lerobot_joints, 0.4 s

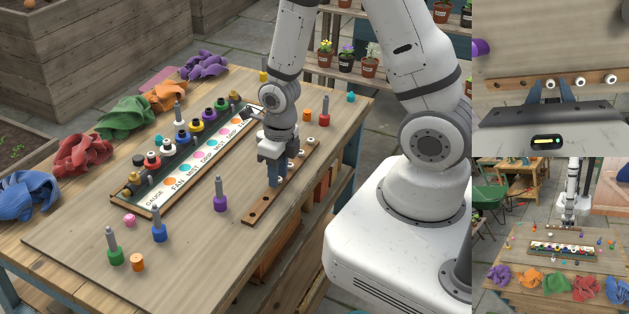R joints -7 25 144 0 11 0, 368 35 43, 0 0 -100, 12 -99 0, 34. Torso joints 537. Base. Camera -104 746 752, 51 -61 -61, -78 -62 -4
{"j1.pos": -6.5, "j2.pos": 25.2, "j3.pos": 144.2, "j4.pos": 0.0, "j5.pos": 10.6, "j6.pos": -0.1, "grip.pos": 31, "t1.pos": 537.2, "forward.pos": 0.0, "left.pos": 0.0, "turn_left.pos": 0.0}

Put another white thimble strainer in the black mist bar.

{"j1.pos": -6.5, "j2.pos": 25.2, "j3.pos": 144.1, "j4.pos": 0.0, "j5.pos": 10.7, "j6.pos": -0.1, "grip.pos": 14, "t1.pos": 537.2, "forward.pos": 0.0, "left.pos": 0.0, "turn_left.pos": 0.0}
